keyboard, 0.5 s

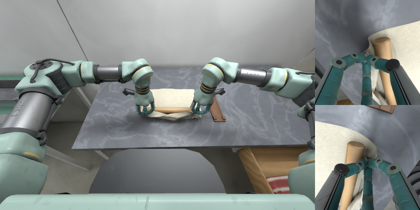R 209 472 352, 0 100 -1, -27 -1 -96, 1, tips 0 -7 147, 8 5 147, -7 5 147. L -61 474 349, 0 100 0, -25 0 97, 2, tips 0 5 146, 10 -7 145, -8 -6 146. Base. Head 0 50. Camera 1398, 0 77 64, 100 0 0

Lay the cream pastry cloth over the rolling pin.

R> d1 f3 w47 z10 L> f4 w47 z3
